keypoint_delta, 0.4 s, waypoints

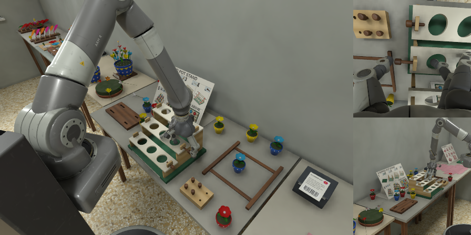R -10 724 672, 1 100 -1, -68 1 74, 97, tips 0 -62 176, 30 122 159, 0 59 178, -30 122 159. Base. Camera 856, -4 63 78, 100 6 0

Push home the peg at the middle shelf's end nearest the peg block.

R497500503483501518516500483t500509500i500503497m500486500r500502498 B500500500
